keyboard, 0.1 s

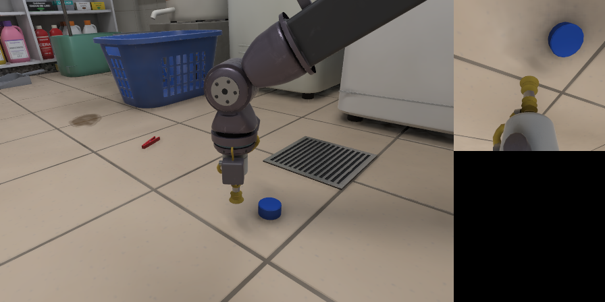R 4 283 409, 0 100 0, 99 0 -12, 40. Camera 333, -2 43 90, 100 4 0

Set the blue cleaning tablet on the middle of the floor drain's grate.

-
